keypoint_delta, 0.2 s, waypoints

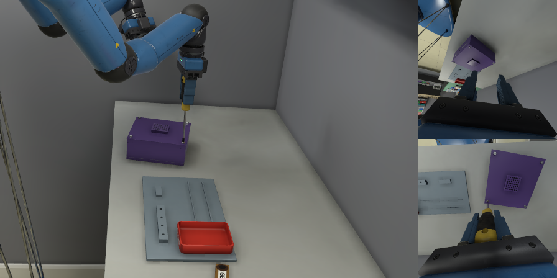R -6 521 1477, 0 100 0, -28 0 96, 32. L -140 488 1740, 40 80 -44, 82 -9 57, 44. Base. Camera 735, 4 40 92, 99 -11 0

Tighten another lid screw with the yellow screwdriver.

R500502502481501529518501469 L500500501499500497498499498 B500500500
